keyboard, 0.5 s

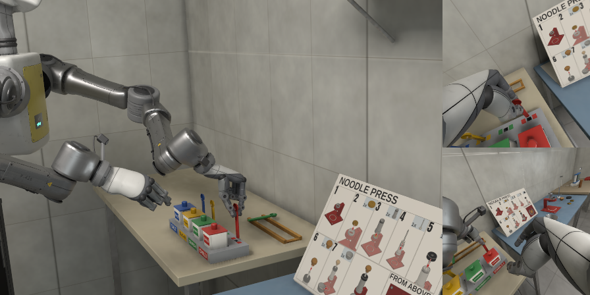R -182 410 1324, 42 69 59, 81 0 -58, 24, tips 14 23 134, 16 79 135, 6 47 80, -11 43 71. L 14 496 1459, 10 98 -15, -89 2 -46, 0, tips 17 -41 134, 18 -58 136, 7 -48 68, -11 -46 60. Base. Camera 612, -1 21 98, 100 6 0

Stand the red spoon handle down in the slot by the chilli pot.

L> a5 f9 s2 e1 thumb -1 0 0
